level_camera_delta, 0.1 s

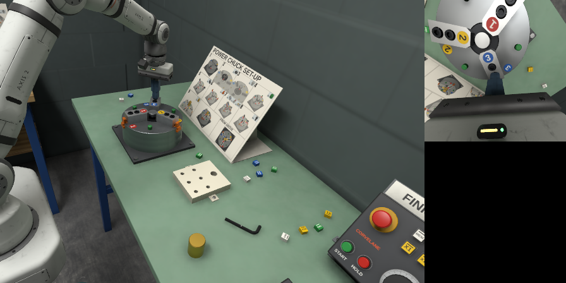R -149 477 934, 1 100 1, -98 0 21, 0. Base. Camera 1474, 7 58 81, 99 -12 0

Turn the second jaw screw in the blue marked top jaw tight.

R501498500498486500501 B500500500
